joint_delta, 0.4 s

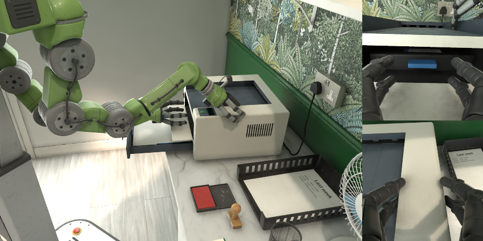R joints 20 -17 69 61 133 83 -84, 577 -481 212, 48 -58 -66, -77 -64 0, 54, tips 19 -35 146, 18 36 147, -18 42 147, -18 -43 146. L joints -36 13 -1 72 112 -17 -14, 569 -233 129, 64 -77 -4, -77 -64 0, 92, tips 18 54 147, 18 -54 147, -18 -54 147, -18 54 147. Torso joints 683. Camera -368 -858 791, 70 47 -53, 56 -83 0

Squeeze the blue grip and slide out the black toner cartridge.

R499504496494502500500485t500510498i500475494m500475496r500527496 L487599449418643497356501t500500500i500499500m500499500r500500500
